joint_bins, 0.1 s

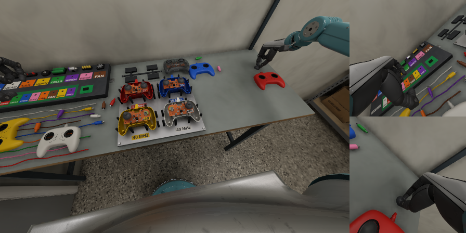R joints 108 66 -104 62 101 -43 -7, 640 -540 23, 0 0 -100, 100 0 0, 2, tips 15 33 125, 16 56 126, 6 44 73. L joints 114 82 -85 116 76 -72 36, 528 390 142, 0 0 -100, -100 0 0, 28, tips 16 -17 107, 16 -77 108, 6 -43 74. Torso joints 166. Base. Camera 199 -13 401, 50 -10 -86, -19 -98 0

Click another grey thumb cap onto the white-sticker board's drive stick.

131 129 129 129 126 123 129 1 128 128 128 128 128 128 128 128 127 128 128 128 128 128 128 128 75 128 128 128 128 128 128 128 128 128 128 128 128 128
